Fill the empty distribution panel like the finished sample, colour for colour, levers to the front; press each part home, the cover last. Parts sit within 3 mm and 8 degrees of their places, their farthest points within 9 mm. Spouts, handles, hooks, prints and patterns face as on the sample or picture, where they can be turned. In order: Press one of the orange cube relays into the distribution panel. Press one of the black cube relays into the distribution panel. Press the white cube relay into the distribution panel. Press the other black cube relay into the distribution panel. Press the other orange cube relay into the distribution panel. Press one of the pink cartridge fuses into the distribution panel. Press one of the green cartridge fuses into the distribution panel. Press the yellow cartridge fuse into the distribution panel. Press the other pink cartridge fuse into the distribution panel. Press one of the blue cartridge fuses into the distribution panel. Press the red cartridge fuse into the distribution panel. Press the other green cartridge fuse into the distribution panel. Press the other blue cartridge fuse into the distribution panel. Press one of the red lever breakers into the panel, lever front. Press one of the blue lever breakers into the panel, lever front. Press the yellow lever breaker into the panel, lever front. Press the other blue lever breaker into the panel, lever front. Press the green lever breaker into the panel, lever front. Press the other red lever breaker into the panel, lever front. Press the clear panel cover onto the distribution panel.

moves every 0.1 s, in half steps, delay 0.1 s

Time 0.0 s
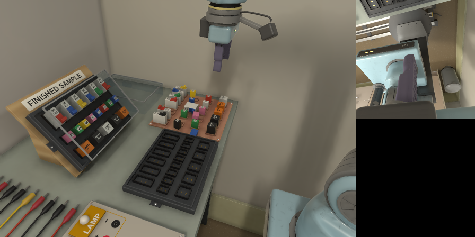C535 R525551367500600500537500593072e578473312

hold
R503510508
R507524522500500500493
R514542539
R519558553500498500494
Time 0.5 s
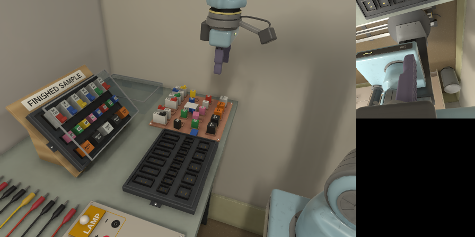C535 R526556372501600500537500593065e576473315

R520566561
R523570566500500500495
R523572566
R524574568500500500495
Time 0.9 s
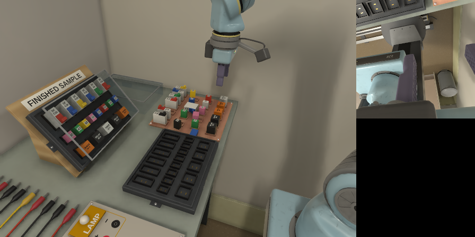C535 R531571386500600499536501593054e568476328

R523574569
R523572569503498501495
R524574568
R523572566500500500495
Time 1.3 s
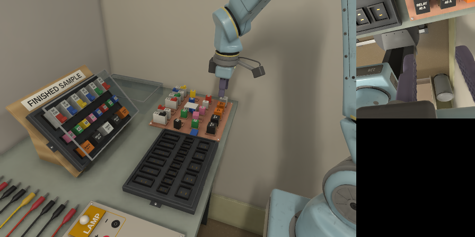C535 R536588400500600500535500594044e562482345

R522570565500500500500
R522570565501498502497
R521564556
R517554546
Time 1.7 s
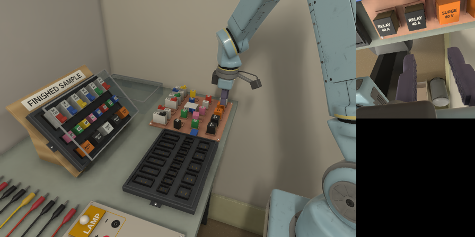C535 R541603414500600499535501594035e559492361

R510542532502500499500
R506530520
R504518509
hold
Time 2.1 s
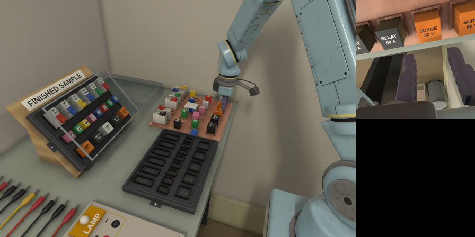C535 R543610419500600499535500594035e558496368

hold
hold
hold
R486520507
R475538512498500501497
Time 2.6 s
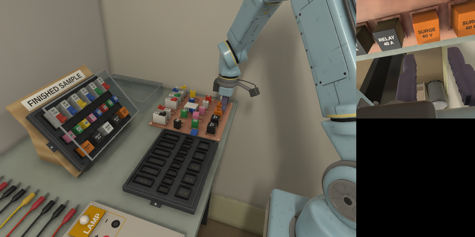C535 R542611420500600500535500594035e557498369

R477542513
R491534508
R496520505
R498508501
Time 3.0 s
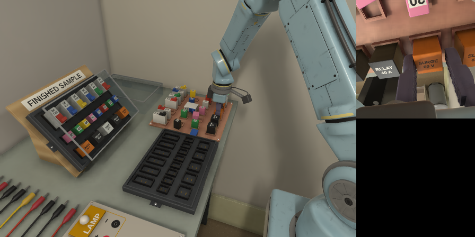C535 R539619422500600499535501594032e555503374

hold
R500500500500500500486
R500500500
hold
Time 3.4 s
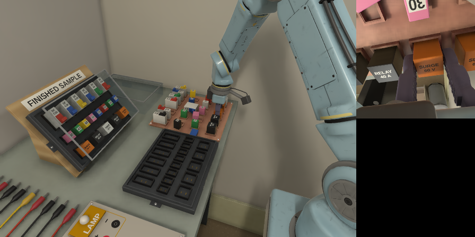C535 R539619422500600499535501594027e555503374

hold
hold
hold
R500498500
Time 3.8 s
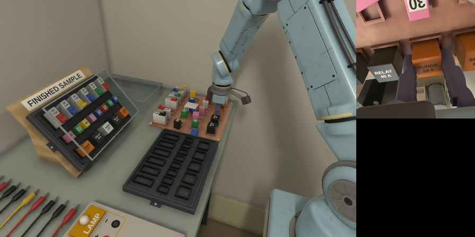C535 R539619421500600499535501594026e555503374

R500486500
R500468500
R499446498
R496432491
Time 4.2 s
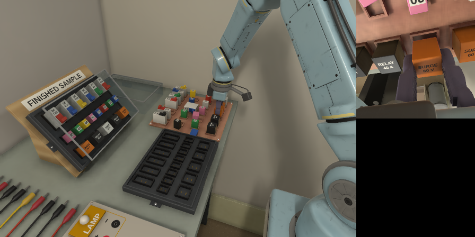C535 R539612421500600499535501594026e556499371

R487436463
R476454432
R465476410
R461496400
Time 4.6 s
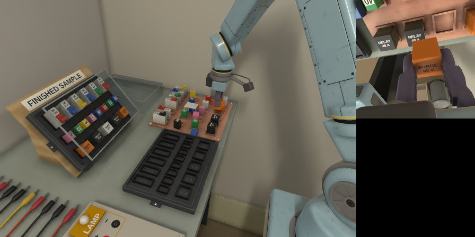C535 R534602409500600499535501594026e556490358

R459508397499500498500
R460508394
R460508394
R460508394
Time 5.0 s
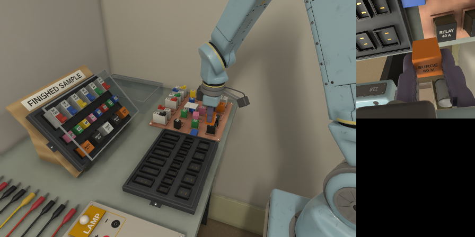C535 R526603386500600499535500594026e552486346

R459510393
R460508394
R459508393
R460508394500500500500
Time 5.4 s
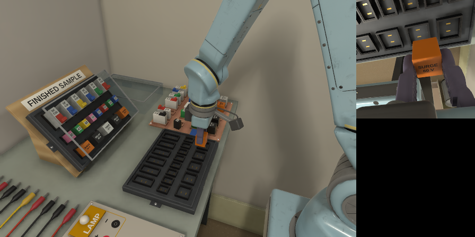C535 R517605363501600499535500594026e547483335

R462510398
R463510399
R465512410
R472516427
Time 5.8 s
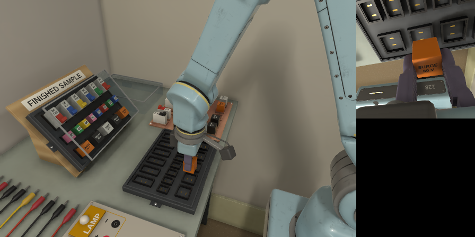C535 R509607342501600500535500594026e541483324

R483520454
R489520473
R495512489
hold
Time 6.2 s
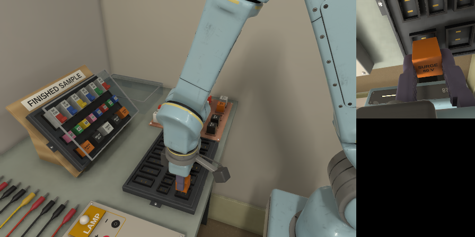C535 R506611335501600500535500594026e536485322

hold
hold
R501504502
R504510502
R503512501499500498500
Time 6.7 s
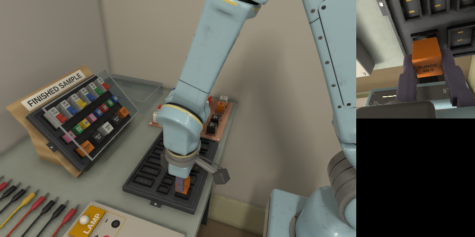C535 R507612335501600500535500594026e536486323

R502512499
R500514500
R500518500
R500526500
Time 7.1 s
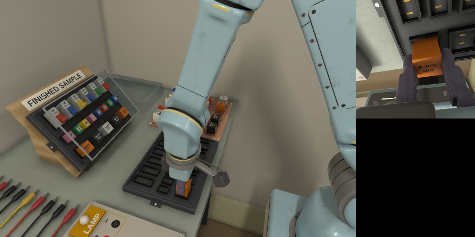C535 R507614335501600499535500594026e533487324

R498532501
R498534501
R498532501
R498530501
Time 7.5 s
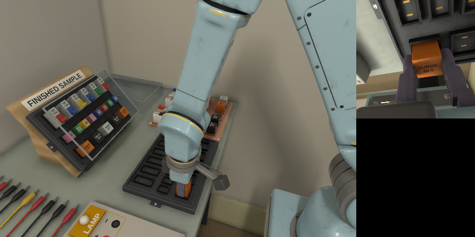C535 R507616335501600500535499594026e532488323

R498522501
R498510501
R498498501
R498496501
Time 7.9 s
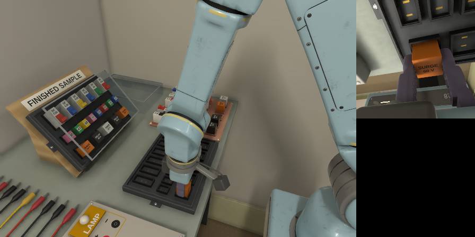C535 R507616335501600500535499594026e533488323

hold
hold
R500496500500500500510
R500496500500500500505
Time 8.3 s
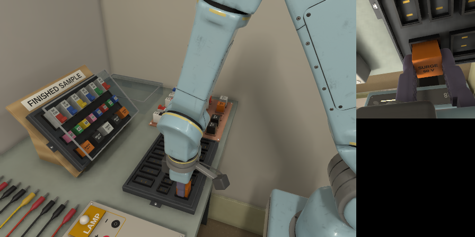C535 R507615335501600499535500594026e533487324

hold
hold
R498496501
R499488498
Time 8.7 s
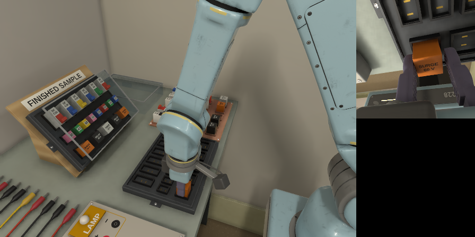C535 R507615335501600499535500594031e533487324

R498476497
R499462498
R508462516
R521470546
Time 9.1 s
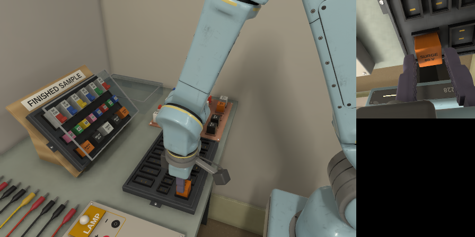C535 R507609335501600499535500594031e540483321

R533482574500500500503
R542494590500500500503
R545500598
R546504604
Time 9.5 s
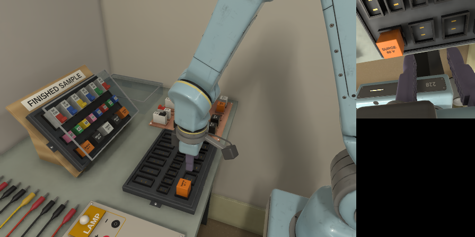C535 R514606351501600499535500594034e546482331

R546504604
R548504603
R545504602501500502500
R544506601501500502503
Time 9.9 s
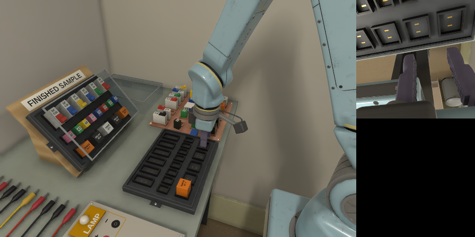C535 R524606373501600499535501594034e551485343

R543506592
R538506581
R526508560
R517512539
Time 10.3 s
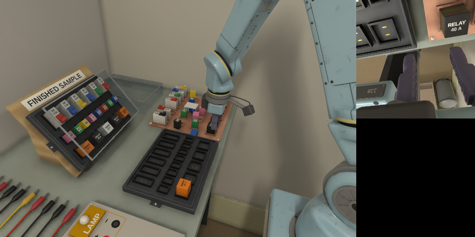C535 R533608392500600499535501594037e554489354

R509510520
R504506509
hold
hold
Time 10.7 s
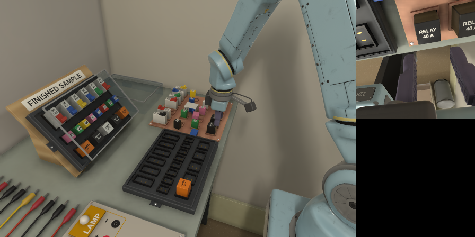C535 R535610396500600499535501594037e554490356

hold
R486518505
R475538510500502500496
R477544513
